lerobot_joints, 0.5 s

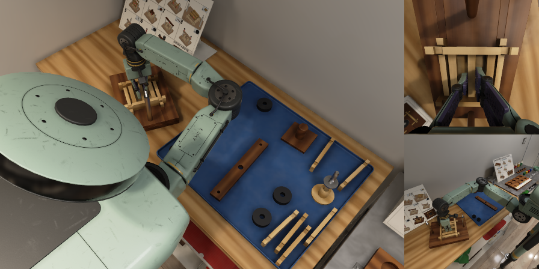R joints -4 100 -85 97 -80 94 -142, 538 419 61, 0 0 -100, -90 44 0, 14. Torso joints 611. Base. Camera 54 -348 1046, 42 39 -82, 70 -71 2
{"j1.pos": -4.1, "j2.pos": 99.8, "j3.pos": -84.6, "j4.pos": 96.8, "j5.pos": -79.8, "j6.pos": 93.9, "j7.pos": -142.0, "grip.pos": 12, "t1.pos": 611.3, "forward.pos": 0.0, "left.pos": 0.0, "turn_left.pos": 0.0}

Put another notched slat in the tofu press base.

{"j1.pos": -4.1, "j2.pos": 99.8, "j3.pos": -84.6, "j4.pos": 96.8, "j5.pos": -79.7, "j6.pos": 94.0, "j7.pos": -142.0, "grip.pos": 24, "t1.pos": 611.3, "forward.pos": -0.2, "left.pos": 0.0, "turn_left.pos": 0.0}
